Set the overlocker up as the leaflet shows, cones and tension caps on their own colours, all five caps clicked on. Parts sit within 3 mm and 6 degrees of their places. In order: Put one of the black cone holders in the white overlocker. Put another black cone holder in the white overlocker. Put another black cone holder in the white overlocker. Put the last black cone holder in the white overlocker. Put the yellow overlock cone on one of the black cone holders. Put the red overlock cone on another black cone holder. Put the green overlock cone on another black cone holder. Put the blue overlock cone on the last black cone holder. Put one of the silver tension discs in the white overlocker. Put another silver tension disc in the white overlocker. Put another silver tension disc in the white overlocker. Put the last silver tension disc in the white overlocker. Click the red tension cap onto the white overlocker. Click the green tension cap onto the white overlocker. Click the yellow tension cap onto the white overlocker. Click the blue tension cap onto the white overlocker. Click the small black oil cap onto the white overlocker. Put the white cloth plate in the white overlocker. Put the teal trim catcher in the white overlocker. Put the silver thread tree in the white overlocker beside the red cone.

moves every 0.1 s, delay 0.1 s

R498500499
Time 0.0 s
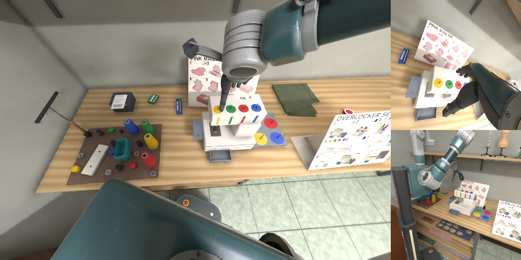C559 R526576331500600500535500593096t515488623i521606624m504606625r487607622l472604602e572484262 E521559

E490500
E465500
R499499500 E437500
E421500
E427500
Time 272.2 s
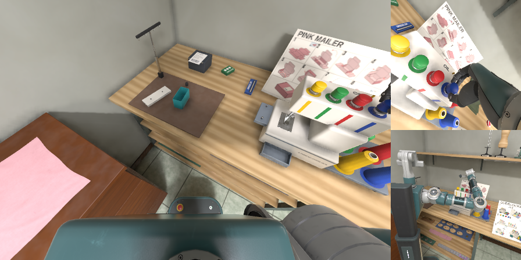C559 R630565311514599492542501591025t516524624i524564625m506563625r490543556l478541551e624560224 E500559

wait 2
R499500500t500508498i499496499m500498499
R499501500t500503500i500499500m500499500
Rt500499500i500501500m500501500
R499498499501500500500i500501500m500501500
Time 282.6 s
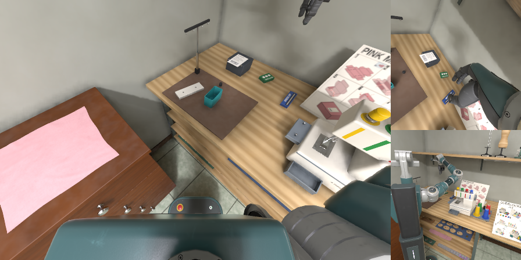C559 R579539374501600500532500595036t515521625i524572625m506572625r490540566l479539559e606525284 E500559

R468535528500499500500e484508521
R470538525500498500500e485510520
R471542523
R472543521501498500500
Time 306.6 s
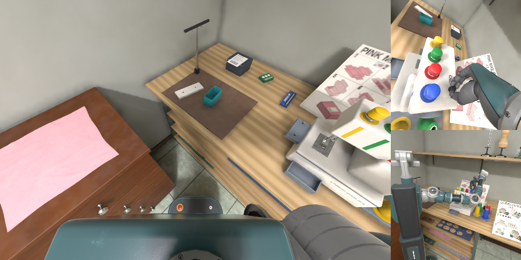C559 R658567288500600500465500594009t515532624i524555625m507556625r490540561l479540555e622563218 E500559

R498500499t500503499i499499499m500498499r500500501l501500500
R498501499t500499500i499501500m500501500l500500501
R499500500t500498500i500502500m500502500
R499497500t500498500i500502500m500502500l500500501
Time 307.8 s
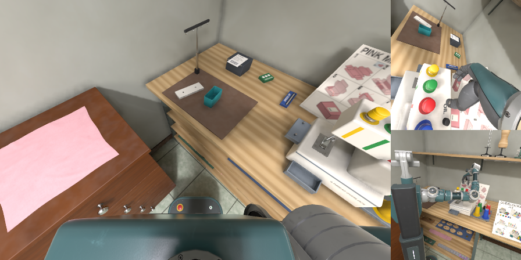C559 R641553301500600500464500593058t515509625i524582625m506582626r490540564l478539558e625557225 E500559

R455484533t500498500
R455487534
R455490534501499500500i500501500
R455491535501498500500
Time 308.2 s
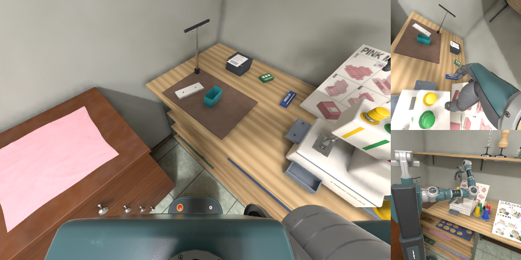C559 R621546317500600500464500593075t515502625i524591625m506591626r490540566l479539560e626551234 E500559

R456490535500497500500
R457488536500497500500
R457486535501497500500e494477532
R457486535501496501500e492476533
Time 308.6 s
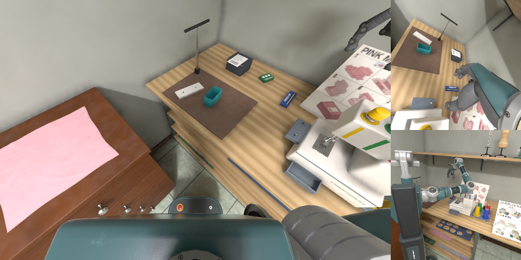C559 R603542332501600500460501592075t515502625i524592625m506591626r490540566l479539560e625544246 E500559

R457485534501496501500
R457488535500497500500
R456489535500497500500
R455491534501497500500
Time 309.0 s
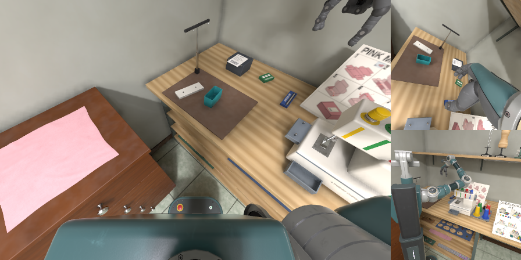C559 R585537347500600499456501590075t515502625i524592625m506591626r490540566l479539560e620534261 E500559

R455495533501497500500
R454498532501497500500
R453504531500498500500e479488531
R453510530500498500500e478490529
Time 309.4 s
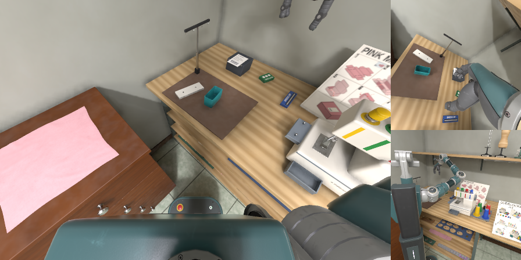C559 R569535360500600500452500588075t515502625i524592625m506591626r490540566l479539560e612528276 E500559

R454518527
R455524524
R458530521
R459535518
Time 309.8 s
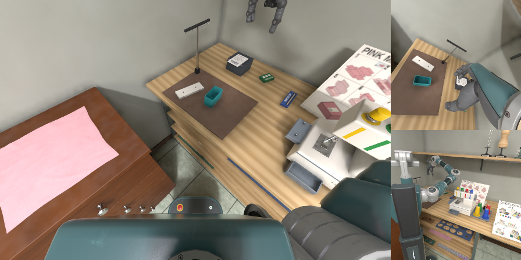C559 R548543373501600499451501587075t515502625i524592625m506591626r490540566l479539560e603525288 E500559

R461539515501501500500e486508518
R463540514e486509517
R465542512e486513518
R465544512e485515518
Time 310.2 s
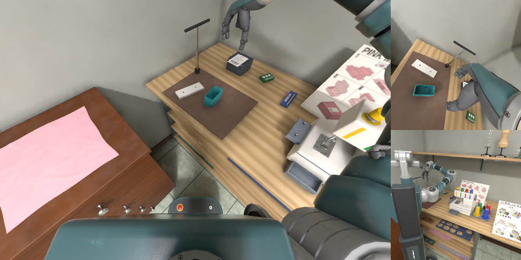C559 R534558379501600500452501587075t515502625i524592625m506591626r490540566l479539560e597528296 E500559

R466544511e483515518
R467544511e481515518
R467545511500499501500e480517518
R467545511
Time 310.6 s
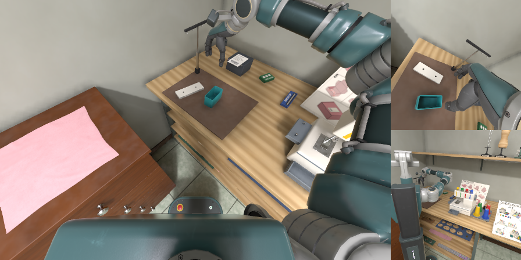C559 R518579385501600500451501587075t515502625i524592625m506591626r490540566l479539560e589534304 E500559

R468545512501499500500
R468545511501499500500
R470544510500499500500
R472542509500498500500e474521513
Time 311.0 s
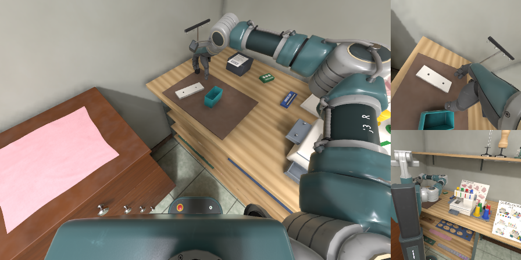C559 R505598390500600500450501586075t515502625i524592625m506591626r490540566l479539560e579542311 E500559

R475537508e476518510
R478533507501499500500e477516509
R483528505e480517507
R487522504
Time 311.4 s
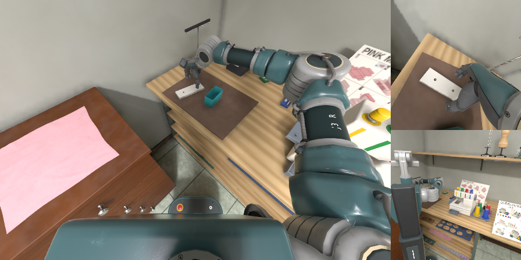C559 R497612393501600499448501585075t515502625i524592625m506591626r490540566l479539560e569550316 E500559

R492518502
R495513501
R498507499
hold
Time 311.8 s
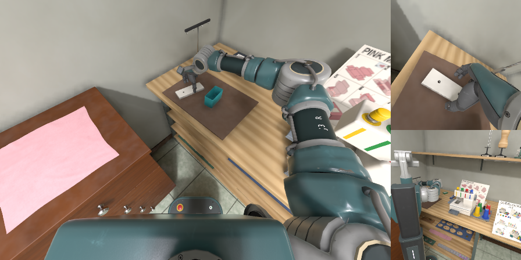C559 R493621394500600500448501585075t515502625i524592625m506591626r490540566l479539560e564555317 E500559

hold
R499499499500499500500
hold
hold
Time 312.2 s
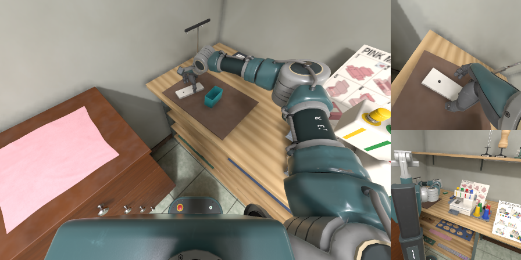C559 R493621394500600500447500585075t515502625i524592625m506591626r490540566l479539560e564555317 E500559

R497507501500501500500t500502500i500497500m500497500
R496514504t500504500i500495500m500495500
R496515503t500504500i500495500
R498511501t500504500i500495500m500495500
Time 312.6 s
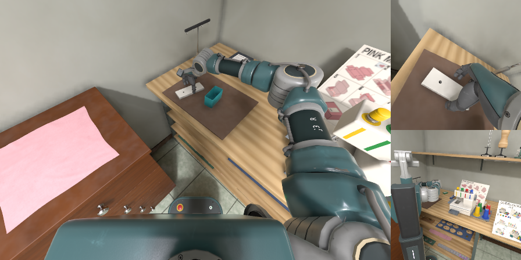C559 R492625396500600499448501585069t515505625i524588625m506588626r490540566l479539560e562557318 E500559

R499506499t500504500i500495500m500495500
R500504498t500504500i500495500m500495500
Rt500504500i500495500m500495500
R499501499t500504500i500495500m500494500
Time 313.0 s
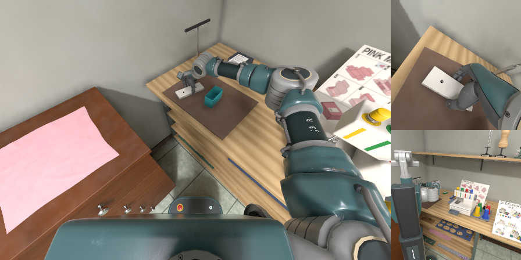C559 R492628396500600500448501585058t515509625i523582625m506582626r490540566l479539560e561559318 E500559

Rt500504500i500495500m500494500
Rt500499500i500495500m500498500
Rt500504500i500499500m500498499
Rt501512499i500497499m500496498r500501498l500500498
